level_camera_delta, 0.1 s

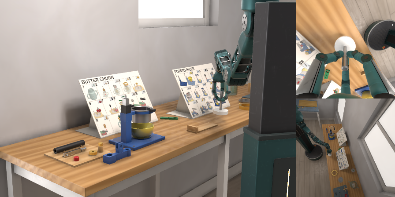R 390 434 2020, 0 100 0, -28 0 -96, 8, tips 0 -15 152, 10 6 153, -9 5 152. Base. Camera 567, 0 21 98, 100 0 0

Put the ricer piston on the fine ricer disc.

R492489499500498500492t500515492i479488486m518490488 B500500500
